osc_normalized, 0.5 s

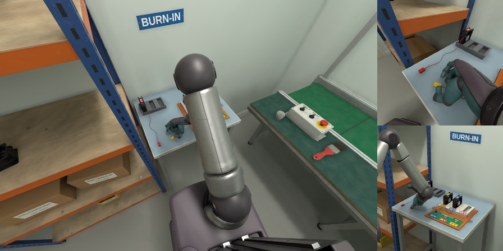R 456 107 23, -34 42 -84, 77 64 1, 14, tips 17 26 107, 17 67 108, 7 43 75, -10 40 66, -22 39 60. Base. Camera 14 135 707, 57 -15 -80, -26 -97 0

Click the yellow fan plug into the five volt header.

[-0.004, -0.007, -0.064, 0.000, 0.000, 0.000, 0.71, 0.000, 0.000, 0.000, 0.000, 0.000, 0.000, 0.000, 0.000, 0.000, 0.000, 0.000, 0.000, 0.000, 0.000, 0.000, 0.000, 0.000, 0.000]
